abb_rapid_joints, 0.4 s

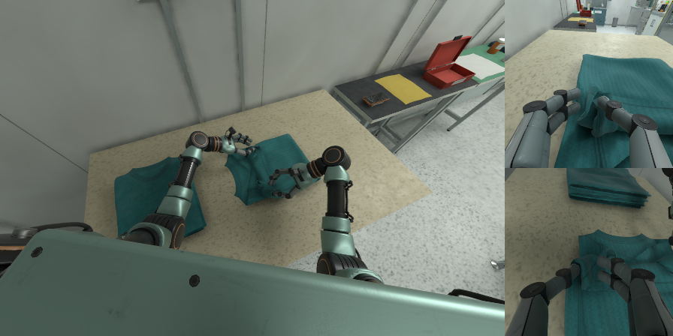R joints 12 -6 94 45 -111 -15, 431 -30 67, -20 73 -65, 87 43 22, 25, tips 0 -22 146, 12 20 147, -12 20 147. L joints 17 5 78 61 -66 21, 620 96 67, 46 -75 -47, -85 -53 0, 24, tips 0 21 146, 12 -20 147, -12 -20 147. Torso joints 726. Base. Head 9 57. Camera 122 11 674, 53 8 -84, 15 -99 0
T_ROB_R: MoveAbsJ [11.5,-6.4,93.5,44.9,-111.4,-15.3], vmax, fine, tool0;
T_ROB_R: g_MoveTo 24.8;
T_ROB_R: Set_thumb [0.0,-21.7,145.7];
T_ROB_R: Set_index [11.5,20.2,146.6];
T_ROB_R: Set_middle [-11.5,20.4,146.8];
T_ROB_L: MoveAbsJ [17.0,4.7,78.5,60.5,-66.1,20.6], vmax, fine, tool0;
T_ROB_L: g_MoveTo 24.1;
T_ROB_L: Set_thumb [0.0,21.4,145.6];
T_ROB_L: Set_index [11.5,-19.8,146.6];
T_ROB_L: Set_middle [-11.5,-19.8,146.9];
Set_torso [725.8];
Set_base [0.0,0.0,0.0];
Set_head [8.5,57.3];

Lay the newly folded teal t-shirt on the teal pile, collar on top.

T_ROB_R: MoveAbsJ [11.4,-5.9,95.3,45.2,-111.8,-14.4], vmax, fine, tool0;
T_ROB_R: g_MoveTo 49.3;
T_ROB_R: Set_thumb [0.0,-34.1,145.8];
T_ROB_R: Set_index [11.5,32.8,146.7];
T_ROB_R: Set_middle [-11.5,32.8,146.8];
T_ROB_L: MoveAbsJ [17.9,4.3,80.3,56.6,-68.4,24.0], vmax, fine, tool0;
T_ROB_L: g_MoveTo 49.3;
T_ROB_L: Set_thumb [0.0,34.0,145.7];
T_ROB_L: Set_index [11.5,-33.3,146.7];
T_ROB_L: Set_middle [-11.5,-33.3,147.1];
